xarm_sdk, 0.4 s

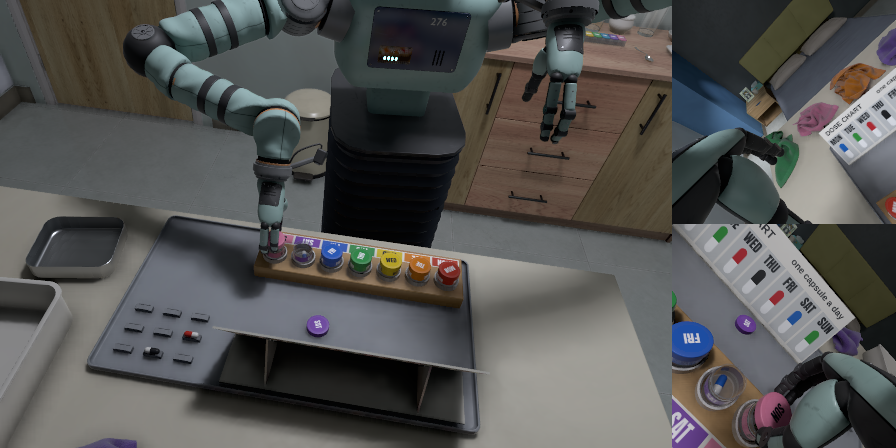R 441 -259 87, -10 1 -99, 98 -15 -10, 34, tips 13 17 104, 18 63 105, 4 63 105. L 473 107 391, 0 0 -100, -100 0 0, 81, tips 13 10 103, 18 -89 104, 3 -90 105. Base. Camera 1042 -196 721, -71 5 -70, 0 100 7
right.set_servo_cartesian([441.0, -259.4, 86.8, -174.2, 0.2, 81.5])
right.set_gripper_position(356)
right.move_thumb(12.9, 16.6, 104.2)
right.move_index(18.5, 62.9, 105.3)
right.move_middle(3.7, 63.2, 105.1)
left.set_servo_cartesian([473.2, 106.6, 391.0, 179.9, 0.0, -90.0])
left.set_gripper_position(850)
left.move_thumb(12.7, 10.3, 103.3)
left.move_index(17.8, -89.0, 104.3)
left.move_middle(3.4, -89.5, 105.2)
base.move(0.0, 0.0, 0.0)

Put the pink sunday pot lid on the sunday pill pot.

right.set_servo_cartesian([440.2, -258.1, 80.7, -166.4, 0.1, 81.5])
right.set_gripper_position(198)
right.move_thumb(13.4, 28.3, 101.7)
right.move_index(17.9, 55.4, 104.2)
right.move_middle(4.0, 58.6, 104.1)
left.set_servo_cartesian([474.2, 106.8, 390.6, 179.9, 0.0, -90.0])
